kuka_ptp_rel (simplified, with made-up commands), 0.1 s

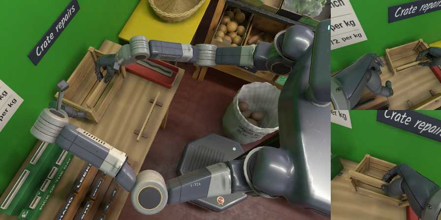R joints 2 61 -38 61 24 -69 48, 691 9 1018, 9 38 -92, 99 -13 4, 3, tips 15 38 124, 23 56 126, 6 56 125, -10 43 56, -22 42 51. L joints 26 91 -64 34 90 -80 17, 686 195 1108, -27 -46 -85, -96 5 28, 31, tips 16 -15 107, 16 -79 107, 6 -43 74, -10 -40 66, -21 -39 60. Torso joints 609. Camera 327 400 1883, 9 -38 -92, -93 -36 6

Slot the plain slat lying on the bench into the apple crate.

R: PTP_REL {A1 0.01, A2 -0.51, A3 -0.07, A4 -0.15, A5 -0.22, A6 0.58, A7 -0.04}
R: GRIP(0.0)
L: GRIP(31.2)
